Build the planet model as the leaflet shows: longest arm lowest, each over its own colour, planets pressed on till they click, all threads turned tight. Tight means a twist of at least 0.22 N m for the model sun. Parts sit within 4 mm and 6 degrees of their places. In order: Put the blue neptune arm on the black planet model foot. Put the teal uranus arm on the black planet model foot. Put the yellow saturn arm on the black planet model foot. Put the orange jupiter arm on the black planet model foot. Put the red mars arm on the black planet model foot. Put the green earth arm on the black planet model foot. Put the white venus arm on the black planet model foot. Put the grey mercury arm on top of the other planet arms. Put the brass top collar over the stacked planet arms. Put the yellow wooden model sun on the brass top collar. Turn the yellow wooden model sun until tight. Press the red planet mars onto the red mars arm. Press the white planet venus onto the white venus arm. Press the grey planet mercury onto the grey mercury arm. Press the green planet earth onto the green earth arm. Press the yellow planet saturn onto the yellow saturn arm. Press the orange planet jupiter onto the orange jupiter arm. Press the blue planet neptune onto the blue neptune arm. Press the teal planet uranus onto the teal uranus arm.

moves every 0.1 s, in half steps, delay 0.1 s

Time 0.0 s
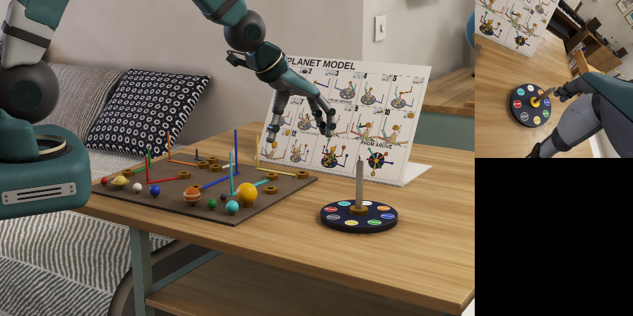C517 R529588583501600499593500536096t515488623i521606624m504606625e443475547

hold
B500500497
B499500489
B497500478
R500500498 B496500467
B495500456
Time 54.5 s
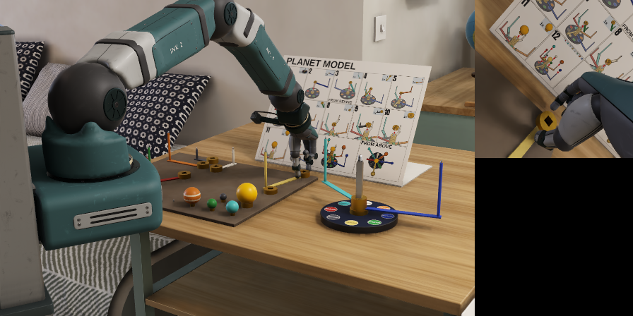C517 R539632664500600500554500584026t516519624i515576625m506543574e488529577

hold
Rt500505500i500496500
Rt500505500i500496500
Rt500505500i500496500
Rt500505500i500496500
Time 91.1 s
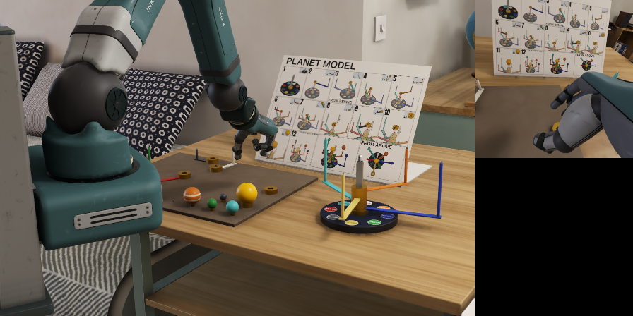C517 R504613637476586545589502545031t515515624i515578626m507543574e472492560

R411526570498474498500
R411526570498476498500
R413524570498476496500
R413524568498476496500
R417524564498478498500
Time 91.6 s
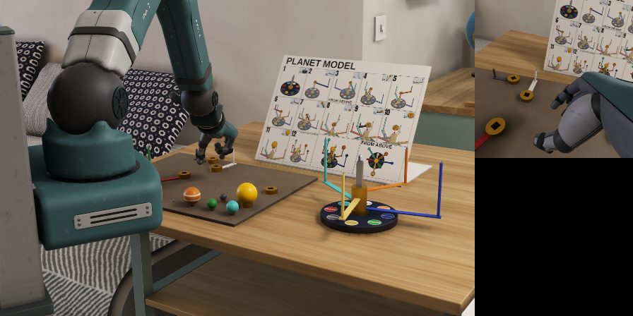C517 R479621657468588535575501566031t515515624i515578626m507543574e462502574

R433520552500484498500
R450514537500488498500
R474506520
R489500507
hold
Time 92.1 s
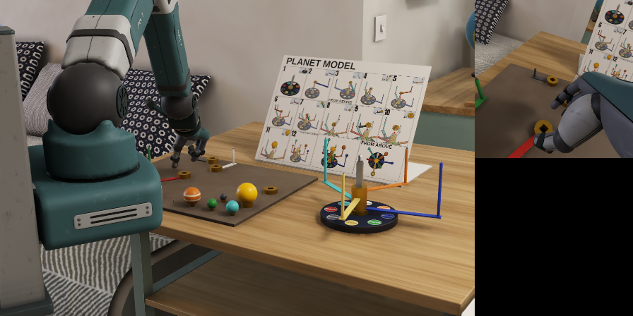C517 R466625667466589530567500574031t515515624i515578626m507543574e457507578

hold
R500516500t500501500i500499500
R500532500t500505499i500494499m500500499
R500538500t500501500i500499500m499500500
R502532502t500507499i500494499m500500499
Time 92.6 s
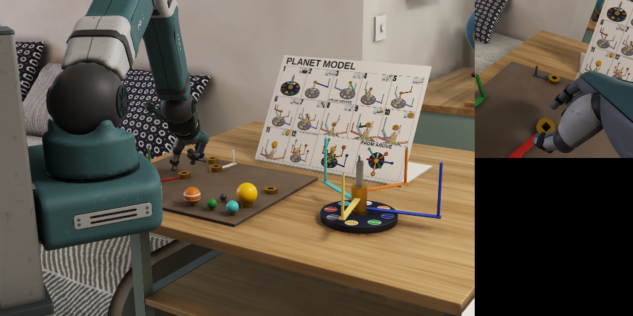C517 R466629667466589531567500574027t515518624i515575625m507543574e458511581

R502520500t500500501i500501500m500500501
hold
Rt500498500
Rt500499500
Rt500506500i500496500
Rt500505500
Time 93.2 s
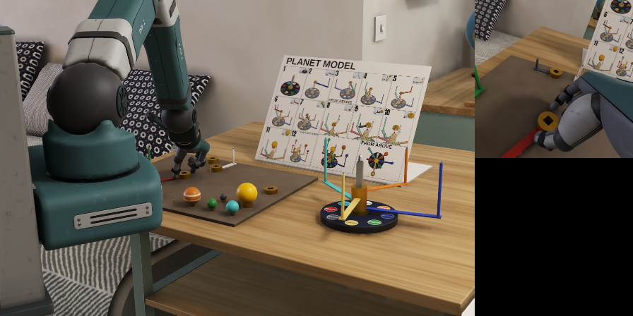C517 R466633668466589531567500574026t515518624i515575625m506543574e458513582

Rt500505500i500496500
Rt500505500i500496500
Ri500496500
Rt500505500i500496500
Rt500501500i499500500
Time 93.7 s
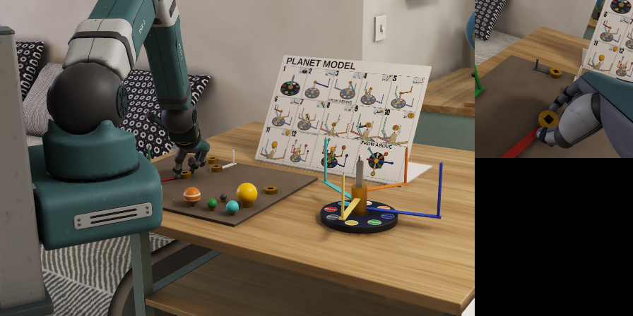C517 R466633667466589531567500574017t515525625i515570625m507543574e458513582

Rt500504499i500497499m500500498
R500500500502500500500m500500497
R500500498506506505500t500505499i501495499
R500500496507510509500m500500497
R500500498505508507500m500500497
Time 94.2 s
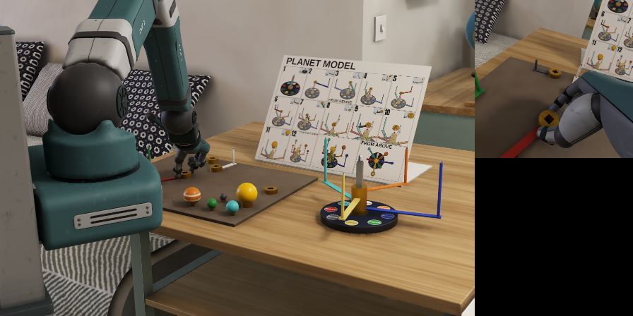C517 R466633667465587534569500572016t515526625i515569625m507543572e458513582

hold
hold
hold
Rt501508498i501492499m500501499
R502496498t501514496i501487497m500501498
R507480495t502517495i502484496m500500497
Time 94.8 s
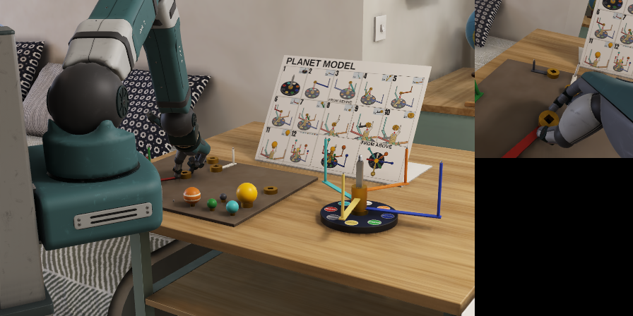C517 R466632667464586536571500570015t515526624i516569625m507544569e458513582

R513464489500502500500t501516496m500500497
R526464476500506500500m500500497
R542470466500510500500
R561472452500512500500m500501498
R576470439500516500500
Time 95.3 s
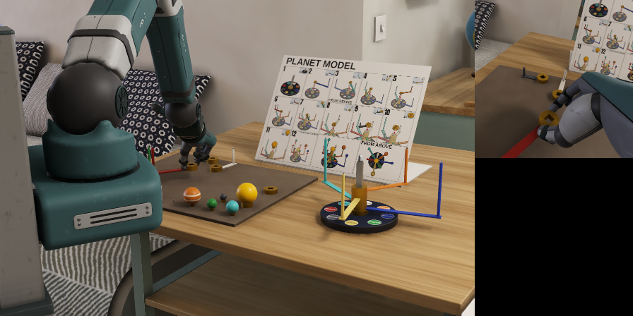C517 R471626663465586538574500568014t515527624i516569625m507544565e460506577

R583470434500518500500
R585470434500520500500
R587470432498520500500
R587468430498520500500
R587468430500522500500
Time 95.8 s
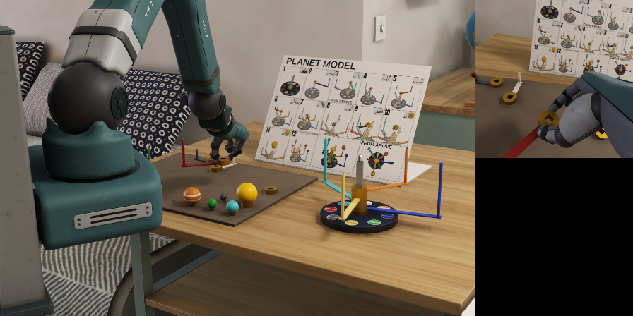C517 R495617645473586543585500553015t515527624i516569625m507545563e470495564

R587470432500522500500
R587470432500522500500
R589468430498522500500
R589468430498522500500
R587468430500522500500
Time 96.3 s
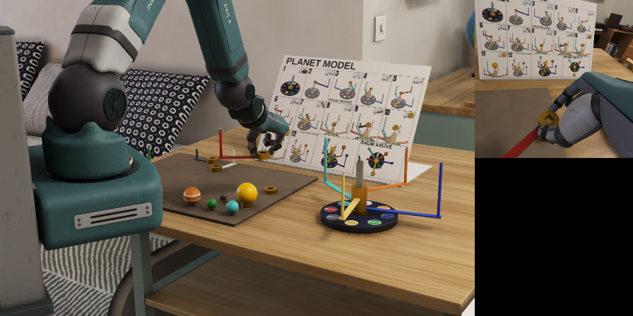C517 R515609629481586548593500537015t515527624i516569625m507545563e475489554

R587470430500522498500
R589468430498522498500
R589468430498522500500
R589468430500522500500
R587470430500522500500
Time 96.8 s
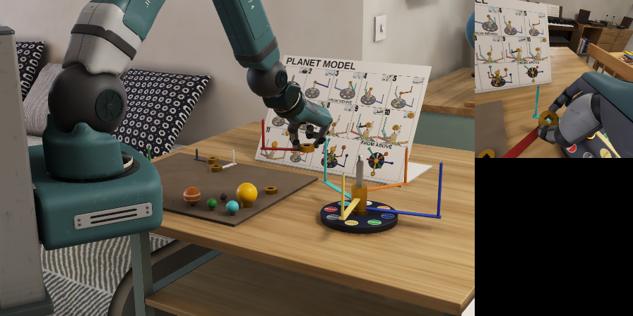C517 R540600610492586550599500515015t515527624i516569625m507545563e480484541

R585470432500522500500
R574474439500518500500
R559482450498514500500
R542504466498510498500
R526520478500506498500
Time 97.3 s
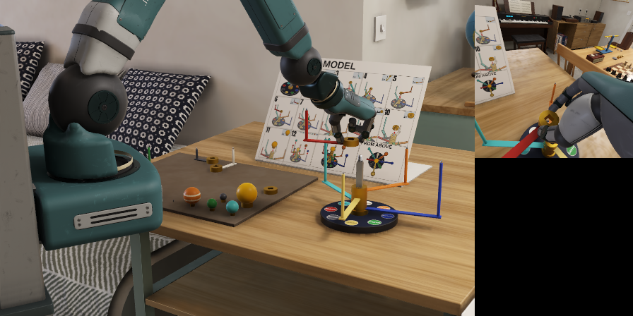C517 R557594596500586551600501500015t515527624i516569625m507545563e483483535

R513520489
hold
hold
Rt503515496m500500499
R500502498
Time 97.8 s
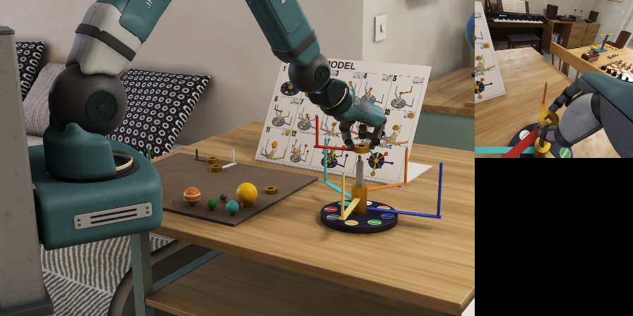C517 R561597593502586551600500497015t515527624i516569625m507545563e486484535

R496506500
R494512499
R496516500
R498516500
R500514500
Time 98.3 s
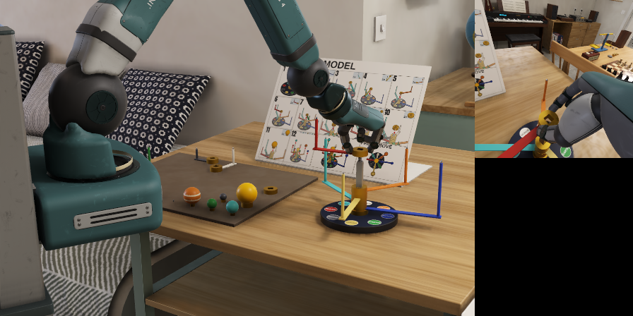C517 R560600593501586551600500497015t516527624i516568625m507545563e487485536

R500514500
R500516500
R500516500
R500514500
R498514500
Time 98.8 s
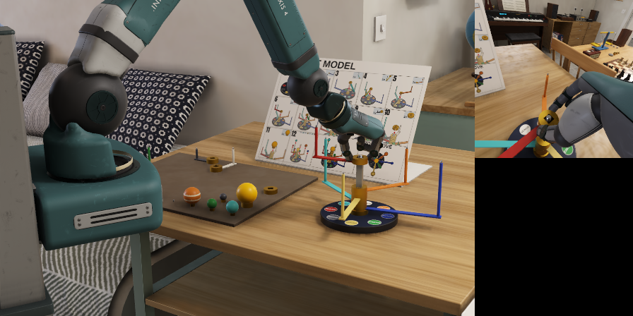C517 R560604593502586551600500497015t516527624i516569625m507545563e489487537

R498510500
hold
hold
Rt500515496
R498504500
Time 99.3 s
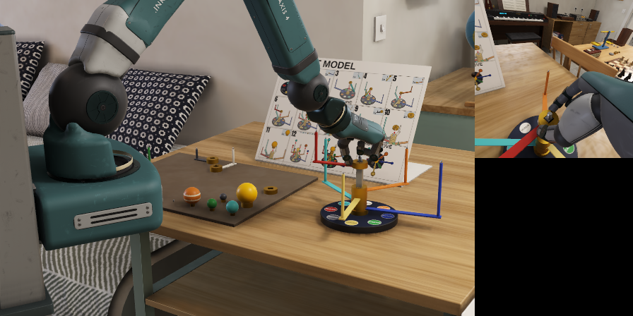C517 R560606593501586551600500497015t516527624i516569625m507545563e490489538

R498522500
R498540498
R500550498
R500546498
R498528498500500500500
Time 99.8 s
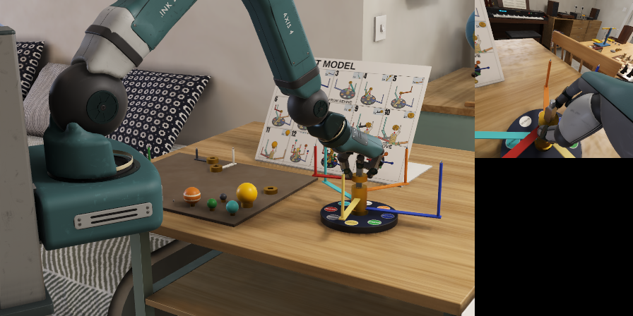C517 R560614593501586551600500498015t515528624i516569625m507545563e494493540

hold
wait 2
Rt501507498i501492498
Rt500501500i500500501
Rt500498500i500502500
R500500500t500495500i500504500
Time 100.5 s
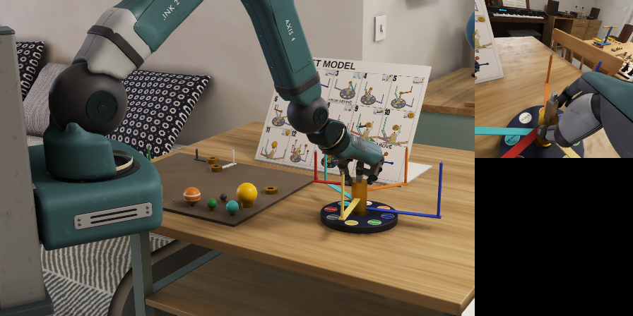C517 R560616593501586551600500498015t516528624i516570626m507545563e496495542

Rt500487500i500509499m500499503
Rt500488500i500510499m500499507
Rt499492500i499505500m500499509
Ri499500500m500499507
Rm500500505
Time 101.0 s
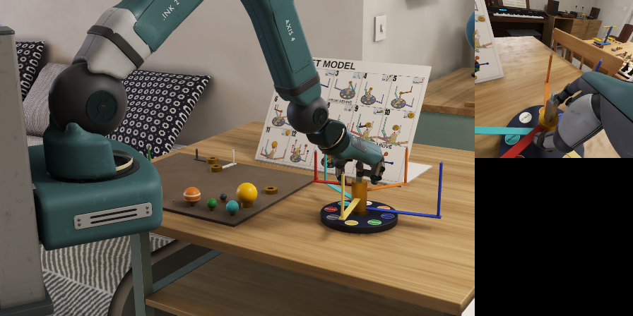C517 R560616593501586551600500498032t516515624i516581625m507544569e496495542

hold
R500486500
R500460500
R500436500m500500501
R498420500
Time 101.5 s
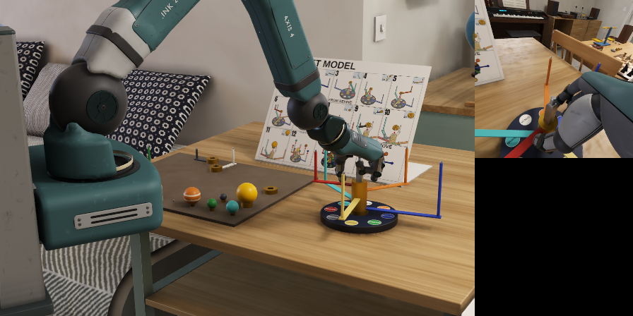C517 R560611593501586551600500498032t515515624i515579625m507544573e492490539

R487424507496494500500
R470440521492488501500
R453464534490480501500
R442486543488476499500
R435500546486472499500
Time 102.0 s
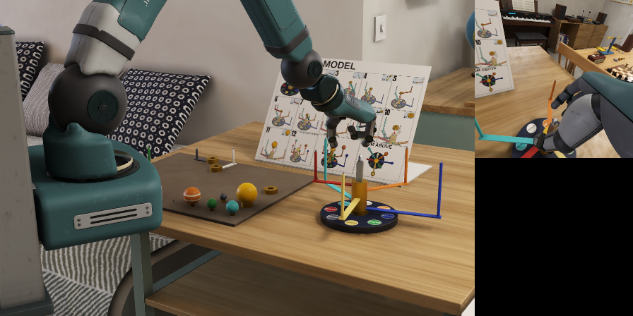C517 R554596597497588547600500506032t515515624i515579625m507543574e482483535

R433508548486470499500
R427514551486468497500
R418518558486464497500
R412520562484460494500
R407520565483456492500
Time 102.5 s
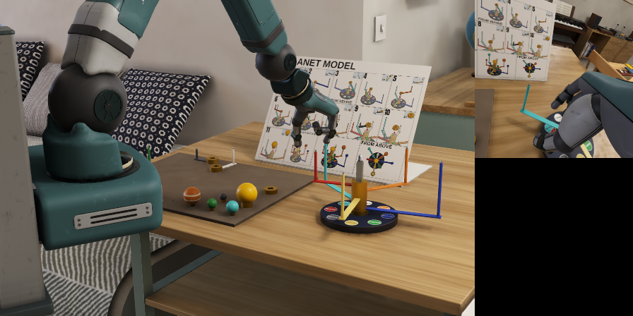C517 R536599609489594533594500533032t515515624i515579625m507543574e476482540

R403520567485454492500
R403520567485454490500
R401522565487454489500
R401522565487452489500
R401522565489452487500
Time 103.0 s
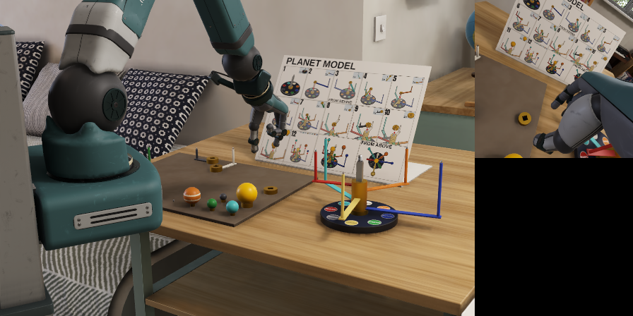C517 R509605626488599512570500572032t515515624i515579625m507543574e469485551

R399522565489450485500
R397522564491450485500
R397522562494452483500
R399522563496452483500
R398522560496452483500
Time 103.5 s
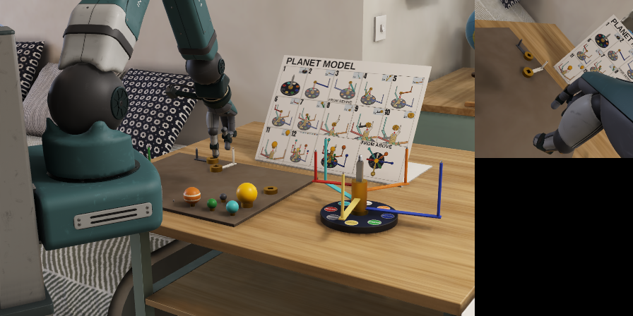C517 R485611641501600500531500595032t515515624i515579625m507543574e461490562

R398522560498452482500
R398522560500452482500
R398522558502454482500
R398522556504456482500
R398524554504458482500
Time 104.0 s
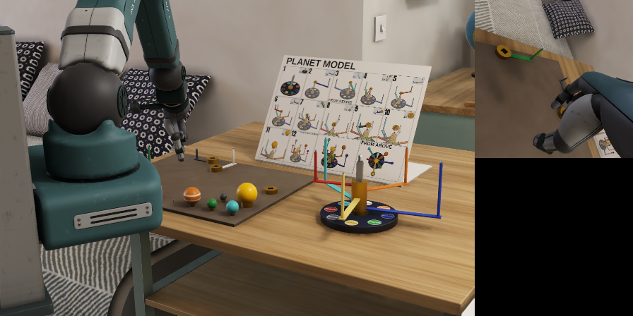C517 R460617657518598502488500599032t515515624i515579625m507543574e450498572

R398524554506458482500
R400524555508460485500
R404522553508464485500
R417518544507470487500
R434514534507476491500
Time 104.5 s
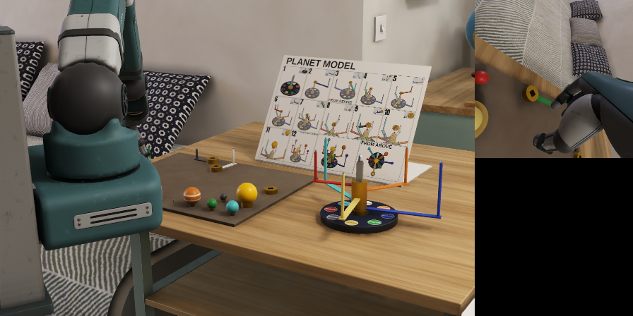C517 R438622670529595513457501590032t515515624i515579625m507543574e441506579

R458510520507486495500
R479504508504494498500
hold
R498498500500500500500
hold
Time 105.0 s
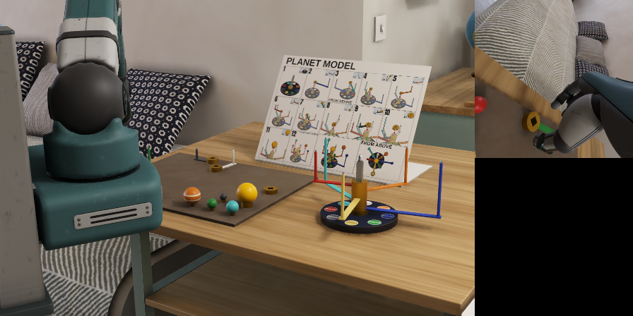C517 R428625676532592521446500584032t515515624i515579625m507543574e436511582

R500500500
R500510500
R500524500
R500536500
R502538500
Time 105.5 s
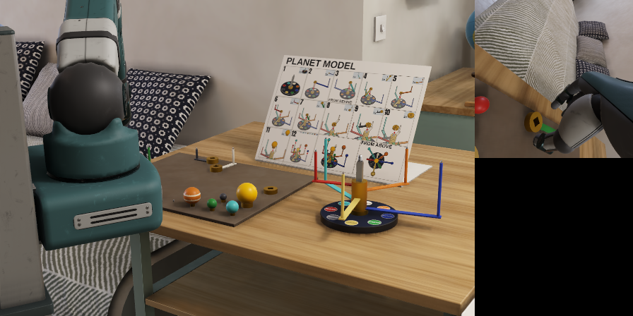C517 R428627676532593520446500584032t515515624i515579625m507543574e436512582

R502528500
R500514500
hold
hold
hold
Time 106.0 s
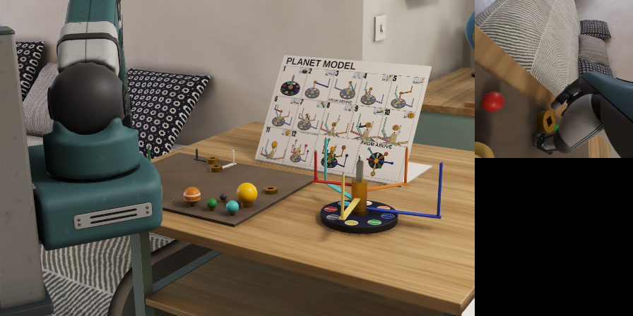C517 R428633676532593520446500584032t515515624i515579625m507543574e436517585

Rt500505500i500495500
hold
Ri500495500
Rt501504500i500495500
Rt501504500i500495500
Rt501504500i500495500
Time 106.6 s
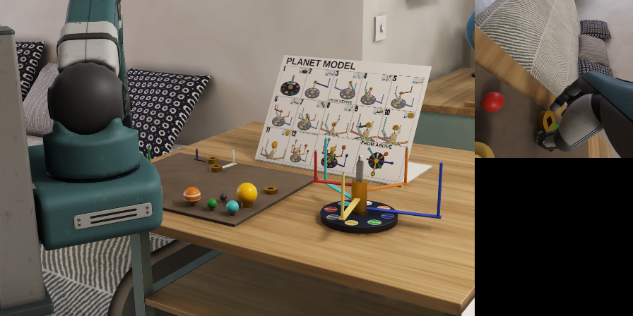C517 R428633676532593520446500584023t515520624i515571625m507543574e436516585

Rt500504500i500495500
Rt500505500i500495500
Ri500495500
Rt501501500i500498500
Rt501504499i501496499m500500498
R500500500m500500497
R502500502497508508500t501506499i501494499
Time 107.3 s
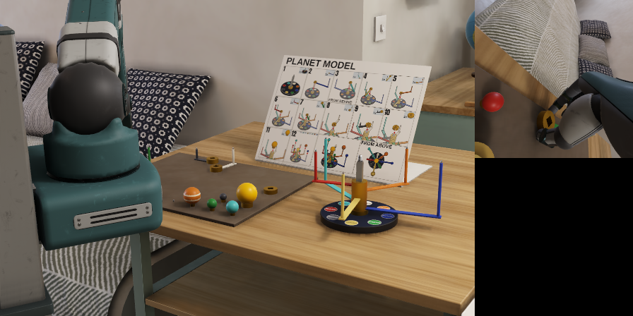C517 R428633676532593520446500584018t514522625i515567626m507543574e436516585

R504498504490524519500m500500497
R506498505485538529500
R506498505487546535500i500495499m500500497
R508498503489550535500
R508500501493550535500
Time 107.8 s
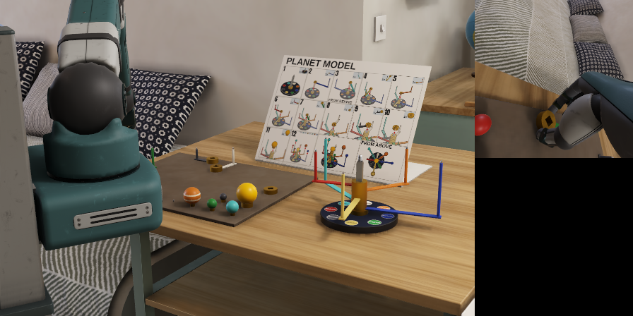C517 R429633676514599505473499596017t515523624i515566626m507544569e438518585

R508500501497550536500
R508500499498550536500
R510500499502550536500
R508502497506550537500
R509502495510548537500
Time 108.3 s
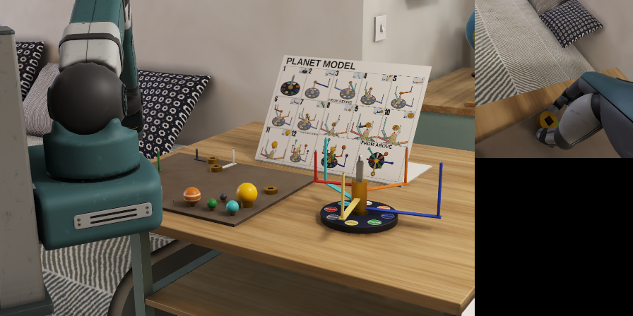C517 R429633676482598504519500598017t515523624i515566626m507544568e440517585

R507502495514546540500
R507504495516542538500
R507504495517534532500
R504502496512522523500
R502502498505510511500
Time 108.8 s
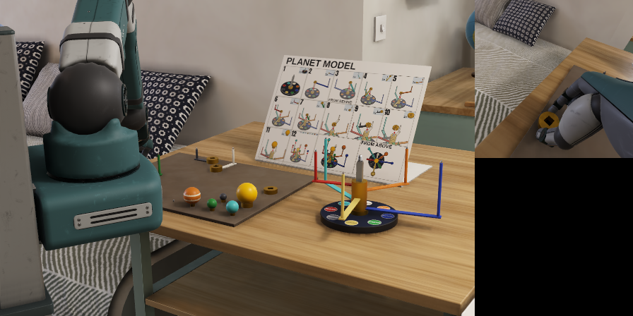C517 R430633676457586527553500585017t515523624i515566626m507544568e441517585

R502502500502502502500
hold
hold
Rt500507499i501493498
R500498498t500509499i501491498m500501498
R507482495i501492498m500500497
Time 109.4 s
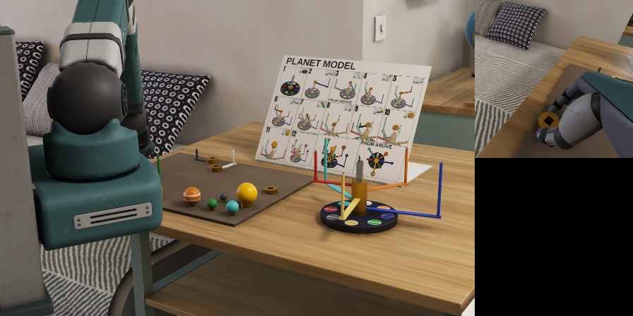C517 R430633676456585529555500583017t515523624i515566626m507544568e441517585

R513464491500502500500
R528460483500506500500m500500497
R543468472500508500500
R562470460500512500500t501510498i502490498
R577466449500514500500t501512497i502489497m500501499
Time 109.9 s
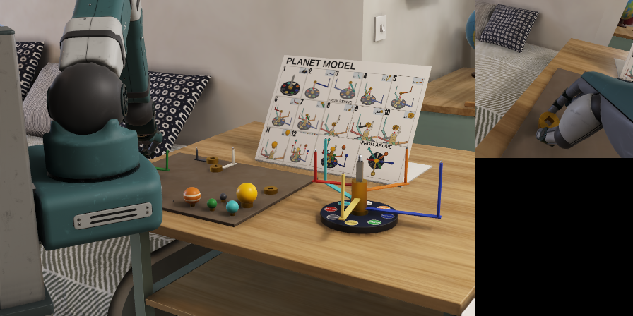C517 R439624670457584532560500580016t515524625i515566626m507544564e446508580

R586464444500516500500t501513497i502487496
R588464444500516500500t501514496i502486495
R590466444500518500500t501516496i502484495
R590466442498518500500t501517496
R590466442498518500500
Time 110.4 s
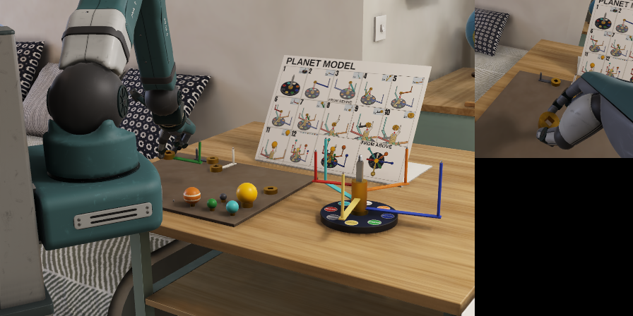C517 R462615655463584539572500569016t514524624i516565625m507545563e455496570

R590464442500520500500t502517496m500500499
R592464443500520500500
R592464443498520500500
R592464443498520500500
R592464441500522500500
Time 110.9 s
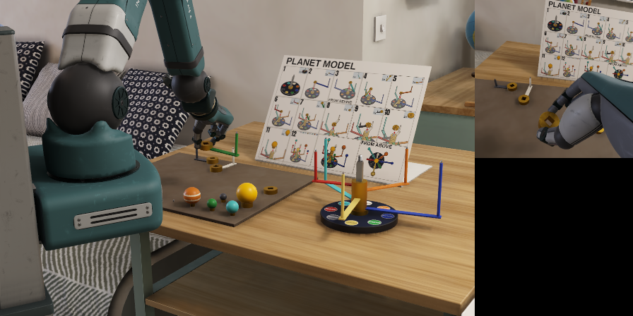C517 R486606640470584545584500555016t515525624i515565625m507545562e463487557

R592464441500522500500
R592464443500522500500
R592464443500522498500
R592466441498522498500
R592468441498522500500
